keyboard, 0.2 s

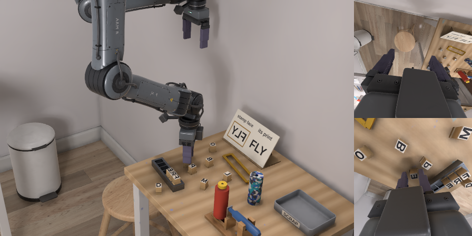R 49 951 1345, 0 100 0, -18 0 -98, 31. L 74 668 1672, 0 100 0, 55 0 -83, 94. Base. Camera 1789, 1 51 86, 100 -1 0

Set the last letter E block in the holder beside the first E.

R> f8
